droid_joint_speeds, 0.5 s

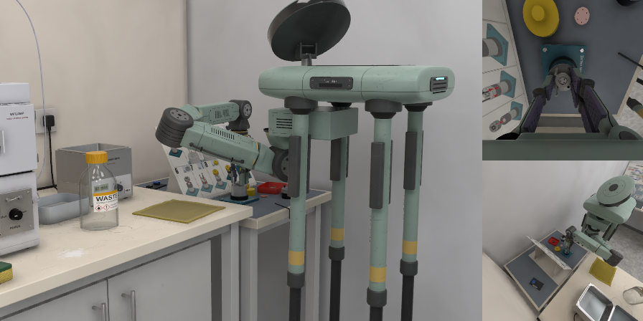R joints -53 107 64 141 60 92 -1, 472 -109 82, 1 0 -100, -100 4 -1, 31. Torso joints 610. Base. Camera -638 1530 477, 55 -82 -16, -83 -56 0

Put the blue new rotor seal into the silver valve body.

[0.00, 0.04, -0.10, -0.06, -0.10, 0.06, 0.02, 0.69, 0.000, 0.000, 0.000, 0.000]
